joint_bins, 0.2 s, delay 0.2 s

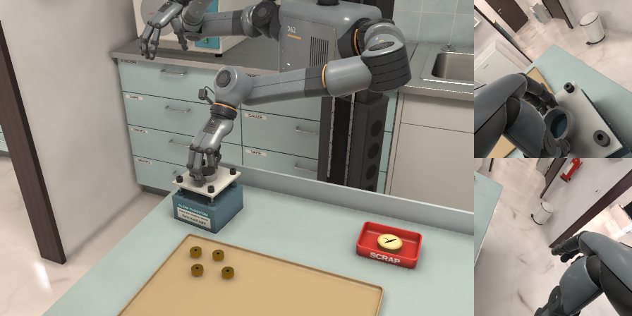R joints 39 71 -5 139 71 -104 58, 477 -225 1187, 1 0 -100, 100 0 1, 96, tips 17 -13 122, 29 106 123, 6 107 125, -18 107 121. L joints 82 62 -89 117 50 -76 101, 603 128 986, 0 0 -100, -94 -33 0, 46, tips 16 -14 123, 26 -77 125, 6 -76 125, -13 -42 56. Torso joints 664. Base. Camera 1141 962 1570, -53 -70 -49, -78 62 -3

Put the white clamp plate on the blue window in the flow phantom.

128 128 128 128 128 128 128 255 128 128 128 128 128 128 128 128 128 128 128 128 127 127 128 128 127 128 128 83 128 128 128 128 128 128 128 128 128 128 128 128 128 128 128 128
